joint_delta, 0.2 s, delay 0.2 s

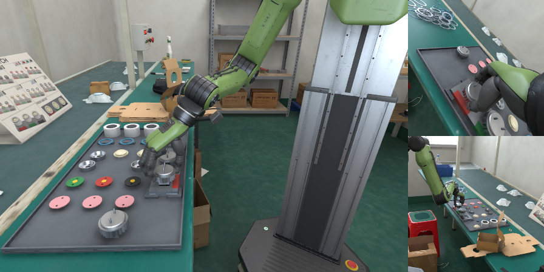R joints -9 26 103 -63 41, 439 -349 809, 1 -4 -100, 86 -50 3, 47, tips 15 15 124, 24 77 125, 6 77 125, -10 42 56. Torso joints 777. Base. Camera 820 0 1150, -77 -47 -43, -53 85 1

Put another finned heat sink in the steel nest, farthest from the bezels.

R503494479515496485t503523495i498488498m499489497r500501500
